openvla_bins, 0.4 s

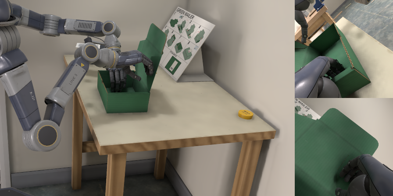R -18 -87 1348, 48 65 59, 76 -65 10, 23, tips 15 27 125, 21 68 126, 4 64 125, -13 67 122, -28 69 109. L -146 -49 1520, -7 93 37, -30 -37 88, 61, tips 15 -9 124, 21 -86 126, 4 -84 125, -12 -86 122, -27 -86 110. Base. Camera 1389, 9 -91 -40

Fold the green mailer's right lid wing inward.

130 128 129 126 128 129 65 128 128 128 128 128 128 127 130 129 128 128 128 128 128 128 128 128 128 128 128 128 154 129 128 129 128 129 128 127 126 128 128 128 128 128 129 128 128 128 128
